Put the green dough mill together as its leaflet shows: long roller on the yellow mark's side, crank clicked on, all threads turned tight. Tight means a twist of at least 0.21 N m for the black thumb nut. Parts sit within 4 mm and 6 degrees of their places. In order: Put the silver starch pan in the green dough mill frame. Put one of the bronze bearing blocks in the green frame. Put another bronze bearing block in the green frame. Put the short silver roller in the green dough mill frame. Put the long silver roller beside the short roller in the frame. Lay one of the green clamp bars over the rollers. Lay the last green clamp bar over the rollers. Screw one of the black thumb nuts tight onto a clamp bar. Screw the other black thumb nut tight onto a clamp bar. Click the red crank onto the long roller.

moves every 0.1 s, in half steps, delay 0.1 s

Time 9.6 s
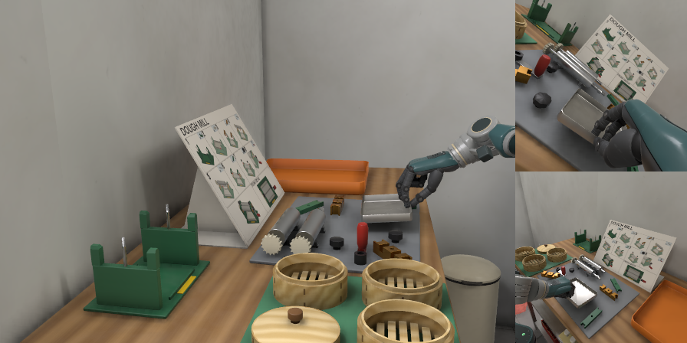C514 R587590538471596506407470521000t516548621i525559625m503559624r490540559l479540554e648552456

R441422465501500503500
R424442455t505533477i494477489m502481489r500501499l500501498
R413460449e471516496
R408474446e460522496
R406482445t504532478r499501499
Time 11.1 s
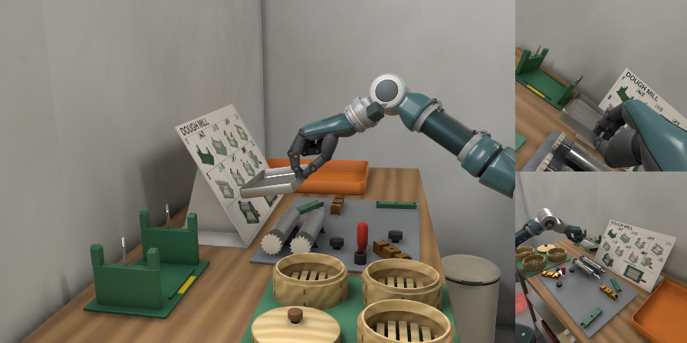C514 R520563500469595506408469522000t516549621i524560625m504559624r490543556l478542551e617563451

R410484447t503531480i496474487e462488555
R411486445e443492530
R411486443
R410484442501500503500
R409484444
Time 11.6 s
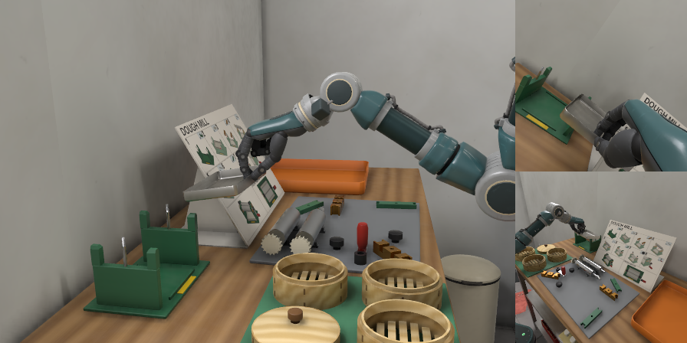C514 R495560486470595506407469522000t515549621i521560625m504559624r490543556l478542551e602561459

R411482445
R412486446
R414494447
R426514454t503530480i498474487
R449542467501502503500
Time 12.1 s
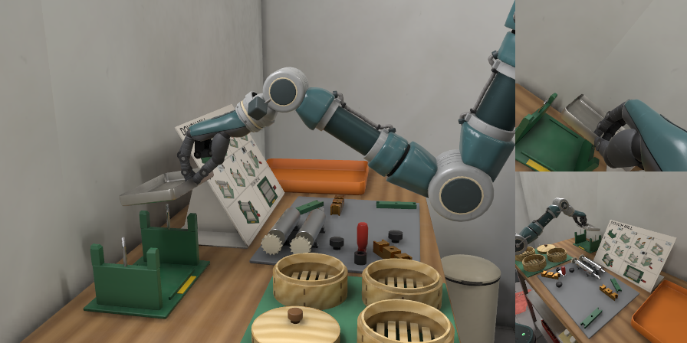C514 R470557471469595506408469522000t515549621i521560625m504559624r490543556l478542551e579558452

R474548480
R495526491
hold
R504500500
hold
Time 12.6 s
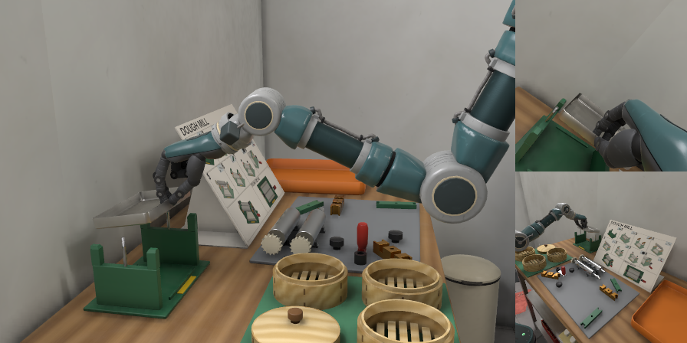C514 R462564466469595507408468523000t516549621i523560625m504559624r490543556l478542551e576557448

R505508498501496507500t502530481
R512522499503490517500
R518538499504488521500
R516548498503488519500
R512560499501492512500
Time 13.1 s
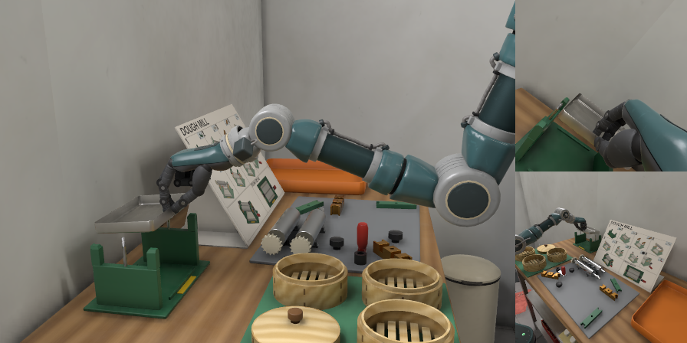C514 R463569466459591507410459517000t516549621i523560625m504559624r490543556l478542551e583560450

R507574499501498503500
R503584497499500497500
R503584497498500495500
R504572500
R503554499
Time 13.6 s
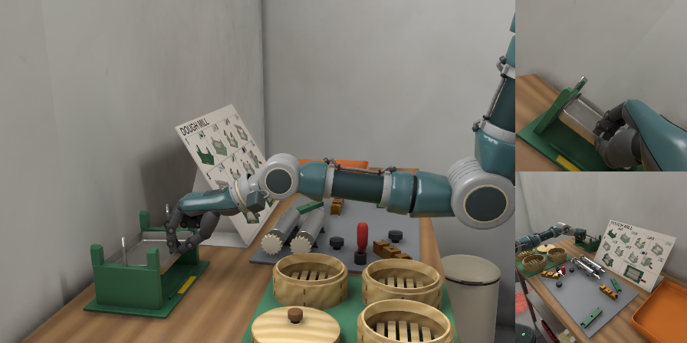C514 R464590466457590505411457514000t516548621i523560625m504559624r490543556l478542551e589561451

R498532499500500500500
R489512500t501529481i496474486m501480488
R490506502502500505500
R500514500504500515500
R504518500504500515500t500517492i499487495m501490495
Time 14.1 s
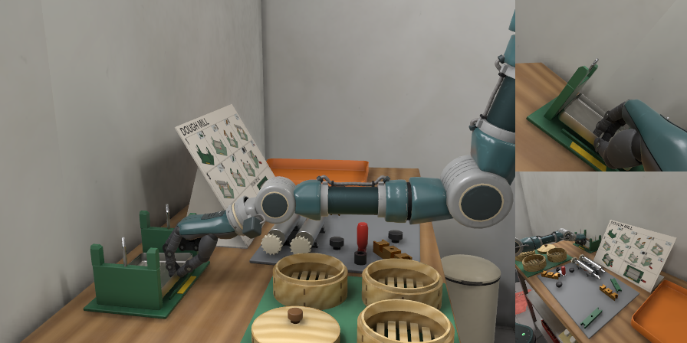C514 R463599466457590505411457514000t515547621i522559625m505558624r490543556l478542551e587561451

R503512499t500501500i501501500m500501500
R503504499501500503500t500500499i500502500m499502500
Rt499500500m499501500
hold
Ri500499500
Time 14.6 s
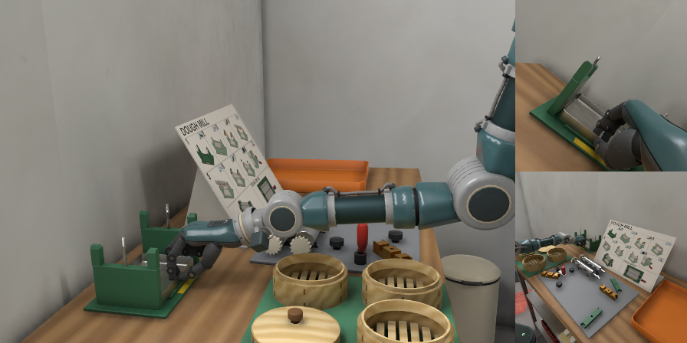C514 R463601466451587507414450513000t516547621i523562625m504561624r490543556l478542551e589561450

hold
R504488500t500489501i500506500m500506500r500499502l500499501
R514458498t500475503i500514500m501515500r500499504l500499504
R517424497t500470502i500517500m501519500l500499503
R514400498t500482502i501509500m501511501r500499506l501499505e512500518
R507390499i501501500m501502501e499494528
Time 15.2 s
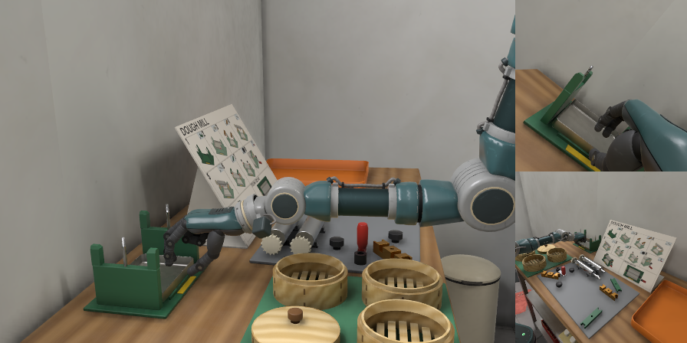C514 R465593466451587507414450513035t515525624i523575625m505575625r490541559l478540554e592562450

R504390502i500497500m501497500r500499505l500500503
R512398512502502496500i500498500m501497500r500500502l500500502
R530410531507504490500r500500502
R548438550511506485500
R564472568511506485500l501500501
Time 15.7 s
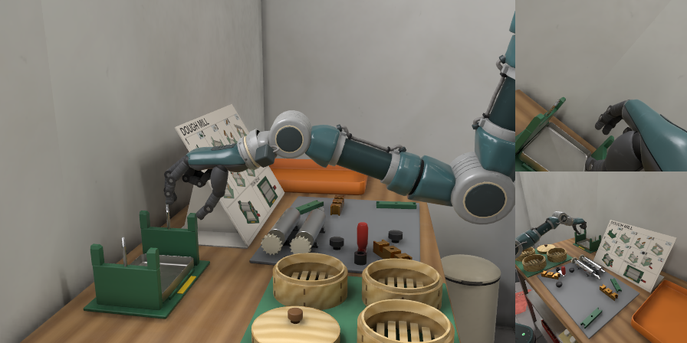C514 R468565470454588510413453513043t515518625i524576625m506576625r490540565l478540558e591560456

R571498577510506487500
R572508580510506487500
R573512578510506487500
R571512577510506487500
R571512577508506486500
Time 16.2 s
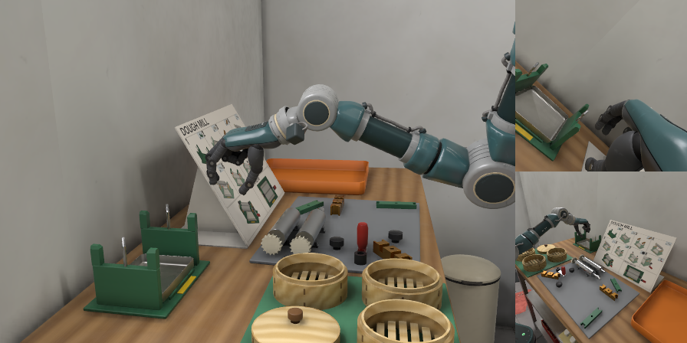C514 R487564491466592521408463514043t515518625i524576625m506576625r490540566l479540559e602558469

R573512578510506487500
R573512578510506487500
R573512578511506485500
R570512579509506484500
R570512579508506486500
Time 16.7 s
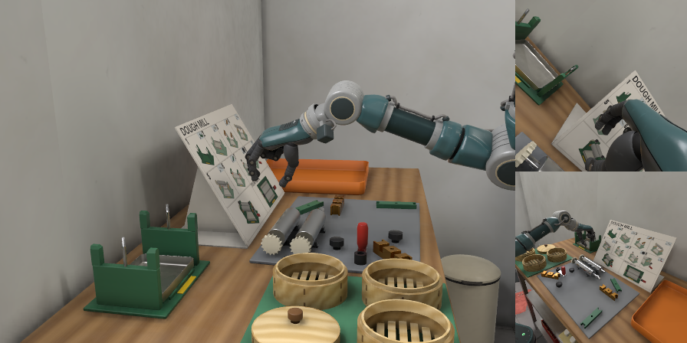C514 R506568513480593531405474516043t515518625i524576625m506576625r490540566l479540559e617552479

R571512577510506487500
R571512577510506487500
R571512577510506487500
R570512579510504487500
R569518576511506485500
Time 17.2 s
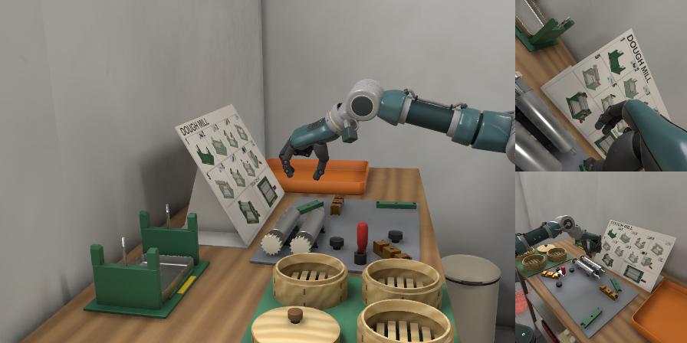C514 R526571535493592539403484520043t515518625i524576625m506576625r490540566l479540559e629545485

R567526576511506485500
R559540574511506485500
R551556568511506485500
R538568558508506486500
R524572544507504490500
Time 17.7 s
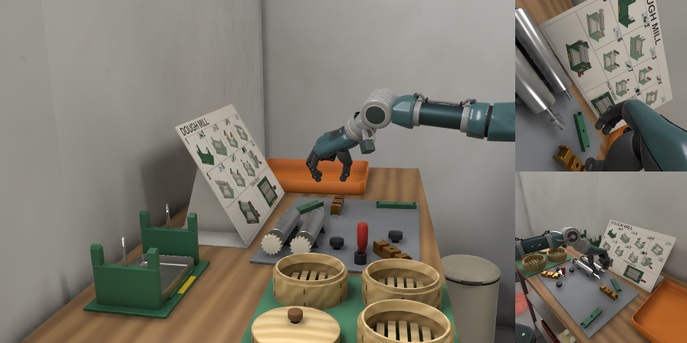C514 R543581556507588548403495524043t515518625i524576625m506576625r490540566l479540559e635540489

R513554525505502493500
R505524509503502497500
R501504498
hold
hold
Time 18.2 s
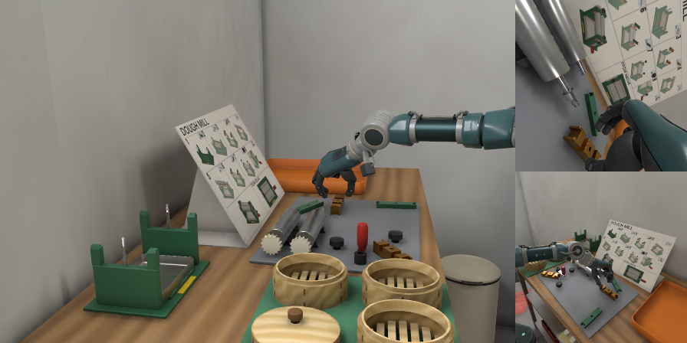C514 R547592563513585550403500526043t515518625i524576625m506576625r490540566l479540559e632541489

hold
R501518512
R505536524t500503500i500497500m500497500
R506540522502500501500t500506500i500495500m500495500
R505530518t500508500i500493500m500493500
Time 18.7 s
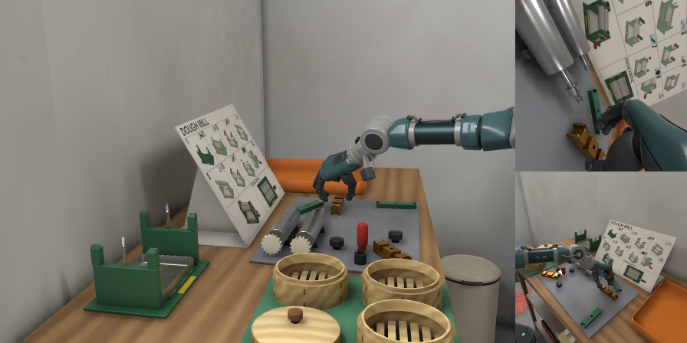C514 R547596566513585550404500526041t515519625i524575625m506575625r490540566l479540559e631541490

R503516508t500511500i500489500m500489500
R501506503t500506500i500493500m500494500
Rt500509498i499495499m500495499r500500499l500500499
Rt502520493i498491497m499492496r500500497l500500498
Rt503531487i498486495m499486494l500500497
